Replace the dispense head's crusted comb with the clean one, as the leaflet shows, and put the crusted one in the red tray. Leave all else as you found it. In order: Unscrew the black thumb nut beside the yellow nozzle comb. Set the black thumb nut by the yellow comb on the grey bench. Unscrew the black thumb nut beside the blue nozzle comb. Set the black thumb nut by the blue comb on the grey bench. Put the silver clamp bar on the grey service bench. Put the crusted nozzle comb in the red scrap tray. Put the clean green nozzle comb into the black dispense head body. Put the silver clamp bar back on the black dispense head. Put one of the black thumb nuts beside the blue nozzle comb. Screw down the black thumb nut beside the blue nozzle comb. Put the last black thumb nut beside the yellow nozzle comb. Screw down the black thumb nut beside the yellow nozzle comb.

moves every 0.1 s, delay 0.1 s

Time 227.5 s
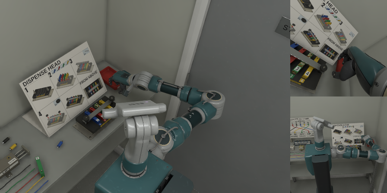C546 R499797537477595522425469558030t515515624i515578625m506543575r490540566l479539559e601746474

R491498497499500504500
R494498497500500503500
hold
hold
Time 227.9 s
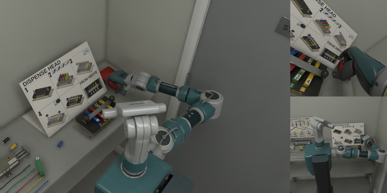C546 R496796537473594522427466559030t515515624i515578625m506543575r490540566l479539559e600747475

hold
R501509493499500500500
R501519487499500501500
R501529483499499501500
R501532484500499501500
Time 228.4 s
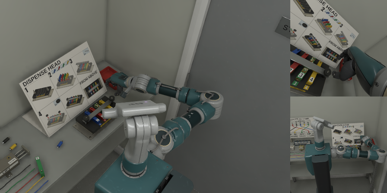C546 R496802534473594521427466559030t515515624i515578625m506543575r490540566l479539559e601748474

R500528489e497499503
R499519494e496495505
R499510497
hold
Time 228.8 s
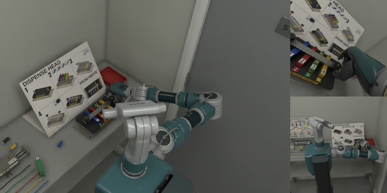C546 R496812530472594520426465558030t515515624i515578625m506543575r490540566l479539559e600748475

hold
hold
hold
R505500497500499500500
R510500494
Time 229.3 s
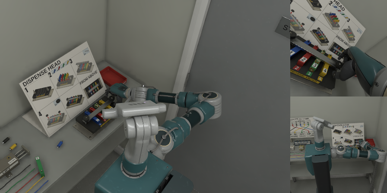C546 R497812530472594520426465558030t515515624i515578625m506543575r490540566l479539559e600748475

R509500486
R505499479
R508499478
R514499483i500494499
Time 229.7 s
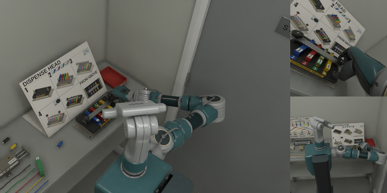C546 R500812524471594520426465557032t515515624i515583626m506543575r490540566l479539559e605749470

R520500493
R521500504i499493499
R517501515i499495500
R508501521i498499500
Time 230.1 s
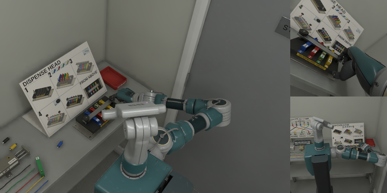C546 R507812524471594520426465557028t515515624i515575625m506543575r490540566l479539559e608746466

R495500518i499501500
R486499513i499504500
R481498503i500504501
R478498494i500506501
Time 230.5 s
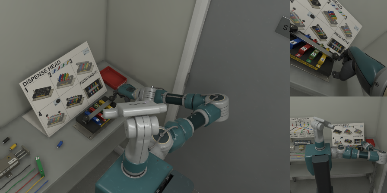C546 R505812530472594520426466558028t515516624i514574625m506543575r490540566l479539559e604745471

R482498484i501505501
R489498476500499500500i502501500
R503498477i503497500
R514499483i502494500e514504483
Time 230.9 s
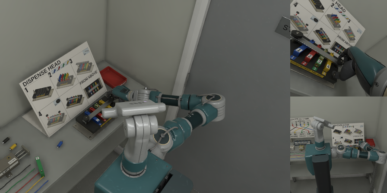C546 R500812523472594520426466558032t515516624i515582626m506543575r490540566l479539559e604748470

R520500494i501495500
R520501504i499494500
R516501514i499494499
R509502521i498498500
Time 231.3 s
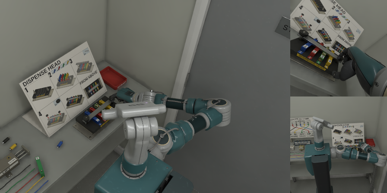C546 R507812524472594520426465557028t515515624i517574625m506543575r490540566l479539559e608746466

R495501519i498501500
R485499513i498504500
R480498503i498505500
R478498493i499507500
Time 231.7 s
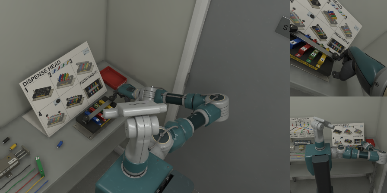C546 R506812530472594519426466558027t515516624i515572625m506543575r490540566l479539559e605745470

R482498483i500507501
R488497476
R502498477i502496500
R513499482i502493500
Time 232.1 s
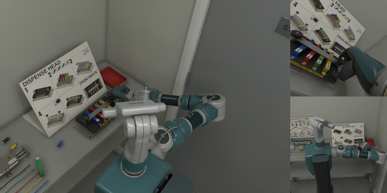C546 R500812524472594520426466558033t515516624i514585626m506543575r490540566l479539559e604748470

R520500493i501492500
R521501503i500492500
R517501514i499493499
R510502521i498497499
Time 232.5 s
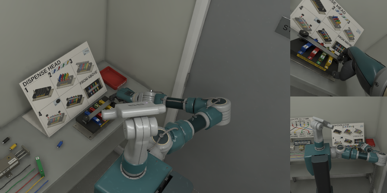C546 R507811524472594520426465557028t515515624i516574625m506543575r490540566l479539559e608745466

R495500519i498501500
R485499513i499504500
R480499503
R479498493i500507501
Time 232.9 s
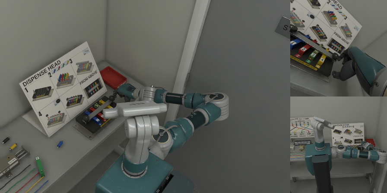C546 R505812530472594520426466558028t515516624i514574625m506543575r490540566l479539559e604744471

R483498483i500506501
R490498476
R503499477i502496500
R514499482i502494500e514504483
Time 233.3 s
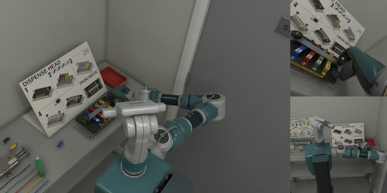C546 R500812524472594520426466558033t515516624i514584626m506543575r490540566l479539559e604747471

R520500493i502493500
R521500503i500491499
R517501514
R510502521i498496499
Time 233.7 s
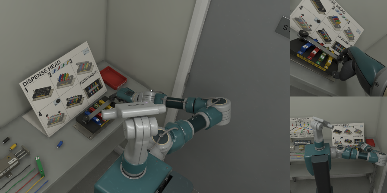C546 R506811522471594519425465557028t515515624i518574625m506543575r490540566l479539559e608746467

R496501519i498501500
R486499512i498504501
R480498502i499505501
R479498494i500507501
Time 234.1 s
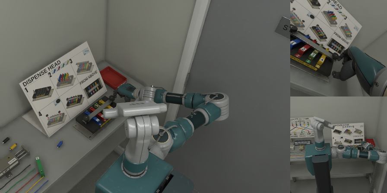C546 R505812530472594520426466558028t515516624i514574625m506543575r490540566l479539559e604744471

R483498492i501506500
Ri502501500
R498499495
Ri501498500
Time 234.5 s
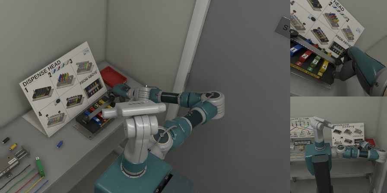C546 R500811529472594520426466558031t515516624i515581625m506543575r490540566l479539559e602745473

Ri500497500
hold
R500500493i500496500
R498500485i500495500
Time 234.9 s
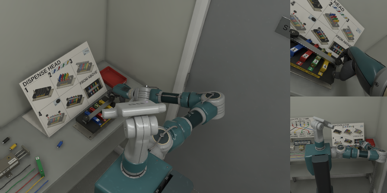C546 R500811528472594520426466558032t515515624i515581625m506543575r490540566l479539559e603746473

R502499480i500494500
R509499480i501492500
R517499488i501491499
R522500498i500490499
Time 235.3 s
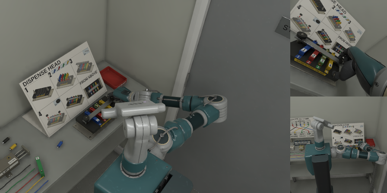C546 R502811522472594519426466557030t515515624i516579626m506543575r490540566l479539559e606747468

R519501509
R512501518i498498500
R500500518i499503500
R490499515i500505500
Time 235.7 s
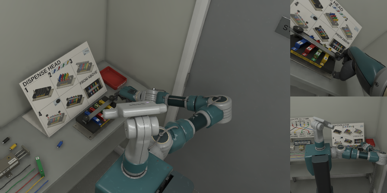C546 R508812527472594519426466558027t515516624i515572625m506543575r490540566l479539559e607743468

R483498508
R478498499i500508501
R480498493i500508501
hold
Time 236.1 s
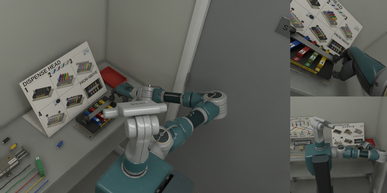C546 R501812530472594520426466558031t515516624i514581625m506543575r490540566l479539559e603744473

hold
Ri501498500
hold
Ri500497500
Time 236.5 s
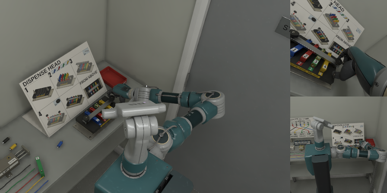C546 R500811529472594520426466558032t515516624i515582626m506543575r490540566l479539559e602744473

R500500497i500496500
R498500489i500495500
R499500482i500494500
R505499480i500493500e511507487
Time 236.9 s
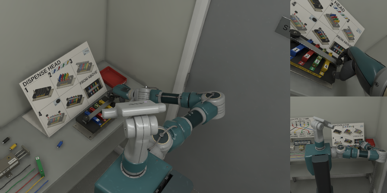C546 R499811526472594520426466558032t515515624i515583626m506543575r490540566l479539559e603746472

R514499483i501491499
R520499493i500490499
R521500503i499491499
R516501514
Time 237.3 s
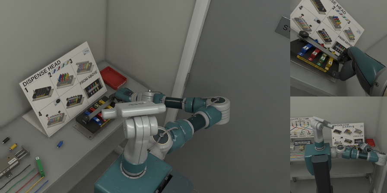C546 R506811522472594520426466557028t515515624i516573625m506543575r490540566l479539559e608745466

R506500518i499502500
R494499517i500504500
R486499512i500504500
R480499503i500506501
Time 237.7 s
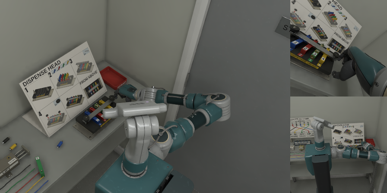C546 R506811530472594520426466558027t515516624i515572624m506543575r490540566l479539559e605743470

R478499494i500508501
R481498483i501507501
R488498476
R502498477
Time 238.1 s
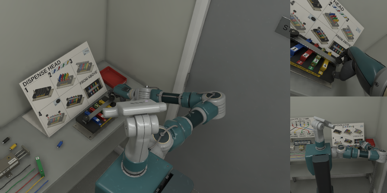C546 R499811526472594519426466558033t515516624i515584626m506543575r490540566l479539559e603746472

R514499483i501495500
R520500494i500496500
R520501504i500494500
R515502515
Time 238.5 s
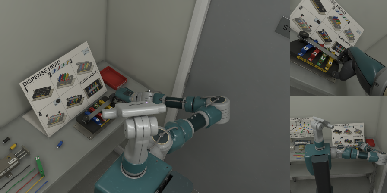C546 R504811521471594519426465557030t515515624i517578626m506543575r490540566l479539559e607745468

R506501519i498500500
R494500517i499502500
R486499512i499503500
R481499503i499503500
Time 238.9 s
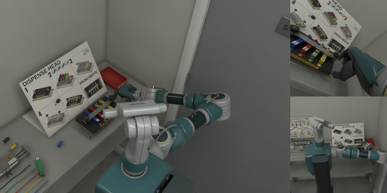C546 R506811530472594520426466558028t515516624i515575625m506543575r490540566l479539559e605742471

R479499493i500504500
R483499483
R492499478
R505499479i501496500
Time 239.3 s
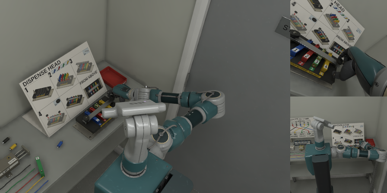C546 R499811525472594519426466558032t515516624i515582625m506543575r490540566l479539559e603745472

R515499484i501494499e514505483
R520500494e514499484
R520500504i499497500
R515501514
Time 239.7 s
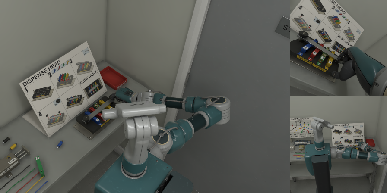C546 R506811522472594520426465558029t515515624i516575625m506543575r490540566l479539559e608745467

R505500518i499501500
R494500517i500502500
R486500513i500503500
R479499507i500504501
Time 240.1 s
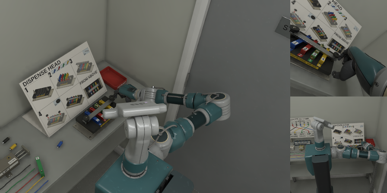C546 R506811530472594519426466558028t515516624i515575625m506543575r490540566l479539559e605742471

R475498502501500499500
R480497499501501493500
R487496499502501487500
R493496498502502483500i500499499
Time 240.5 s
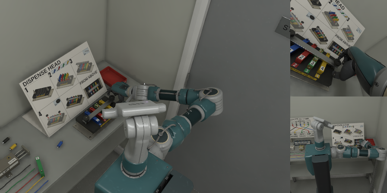C546 R498811531480596521424472558030t515516624i515579626m506543575r490540566l479539559e598742477

R495496498502502483500
R496496497502502483500i500499500
R496496498502502483500
R496496498502502484500
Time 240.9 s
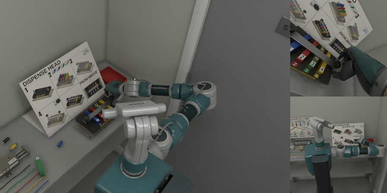C546 R497809531504597524421489560030t515516624i515578625m506543575r490540566l479539559e592740483

R497496498502501486500
R498497498502501490500
R499498498501501494500
hold
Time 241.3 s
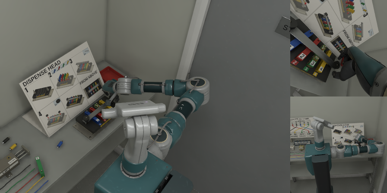C546 R497808531519595526421500561030t515516624i515578626m506543575r490540566l479539559e586740487

hold
hold
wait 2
R500499499501500499500t500505500i500495500
R499498498
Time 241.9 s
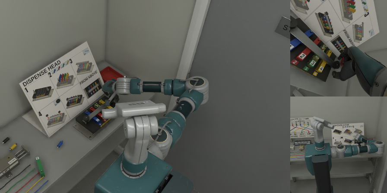C546 R497808531520594526421500561028t515516624i515577626m506543575r490540566l479539559e586740487

Ri500495500
Rt500504500i500495500
Ri500495500
Rt500503500i500494500
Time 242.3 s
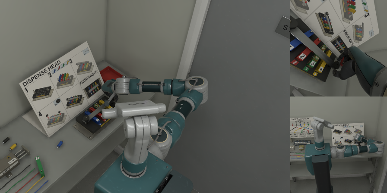C546 R496808530520594526421500561020t515522624i515570626m506543575r490540566l479539559e585740487

Rt500504500i500494500
Ri500494500
Rt500504500i500496500
R500498499t500504499i500494498m500500499
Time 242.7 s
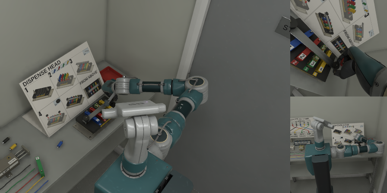C546 R496808531520594526421500561015t515524624i515566626m506543575r490540566l479539559e585740487

R501492499t501511497i502487496m500500497r500500497l500500498
R502485500t501518495i503481493
R508480506t501519494i503481493m500500497r500500497l501500497
R516481515t501519495i503480493m500500497r500500497
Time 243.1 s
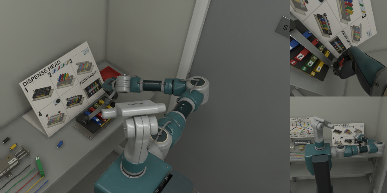C546 R498803532520594526421500561012t516526624i516564625m506543571r490540563l479539557e587740486

R527488527m500500497r500500497l501501498
R534496536m500500497r500500497l501501498
R537500540m500500497r500500497l500500498
R538501540501500500500m500500497l500500498e510504491
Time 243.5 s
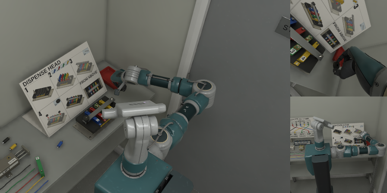C546 R510801546521594526421500561013t516526624i516564625m506543568r490540560l479540554e593740482

R537503539m500500497r500501497l500500498e507504493
R535508537e503503497
R527524528m500501498l500501498
R518540518
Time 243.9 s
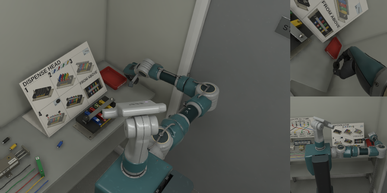C546 R524805561520594526421500561013t516526624i516564625m506544564r490541557l479540552e595741481

R508547508m500501498r499501499l500501499
R502544501
R499535498
R500524497r500502499l500501500
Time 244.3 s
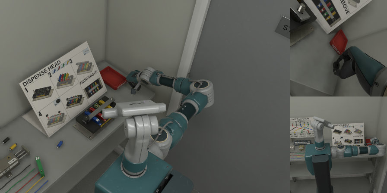C546 R526823563521594527421500561013t516526624i516564625m506545563r490542556l478541551e590741484

R500515498
R500510498
R500505498
hold
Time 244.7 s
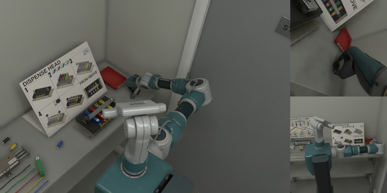C546 R526828563521594527421500561013t516526624i516564625m506545562r490543556l478542551e588741486

hold
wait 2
Rt500510498i501490498
Rt500499500i500499500
Ri500501500
